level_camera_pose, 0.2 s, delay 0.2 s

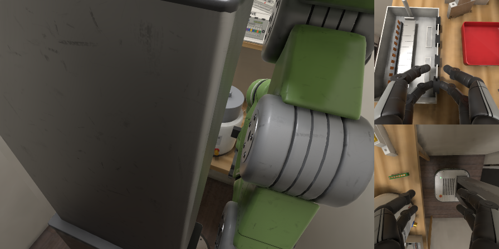R 207 525 401, 0 100 0, -35 0 -94, 84, tips 19 -50 147, 18 50 147, -18 50 147, -18 -49 147. L -33 596 752, -45 88 17, 35 0 94, 25, tips 18 20 146, 18 -20 147, -18 -12 145, -18 12 145. Base. Camera 1442, 6 68 73, 100 -8 0
R552631350500600500465500406084t500500500i500500500m500500500r500500500 L492649438455588517535500594025t500500500i500500500m500500500r500500500 B500500500

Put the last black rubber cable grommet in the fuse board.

L492651438458590516534499594025t500501500m500517492r500483492
